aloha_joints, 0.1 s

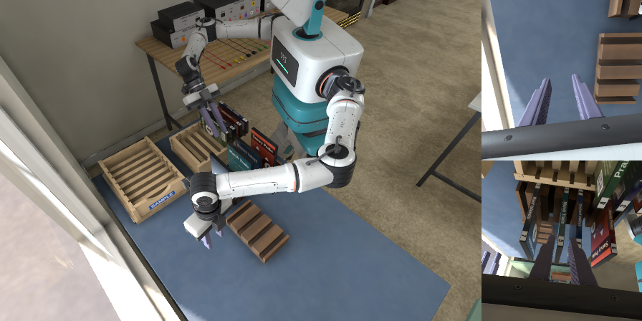R joints 86 27 -86 93 -61 63 127, 410 64 979, -25 63 -73, -93 -37 0, 25. L joints 99 55 -104 69 -83 86 -46, 538 440 928, 0 0 -100, -85 -52 0, 38. Torso joints 354. Base. Camera 565 794 1693, -20 -61 -77, -95 32 -1
[1.728, 0.966, -1.807, 1.198, -1.449, 1.504, -0.806, 0.30, 1.496, 0.473, -1.501, 1.629, -1.061, 1.108, 2.217, 0.19, 0.354, 0.000, 0.000, 0.000]

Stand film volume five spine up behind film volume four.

[1.728, 0.965, -1.807, 1.197, -1.449, 1.504, -0.807, 0.30, 1.490, 0.463, -1.506, 1.626, -1.068, 1.098, 2.219, 0.19, 0.354, 0.000, 0.000, 0.000]
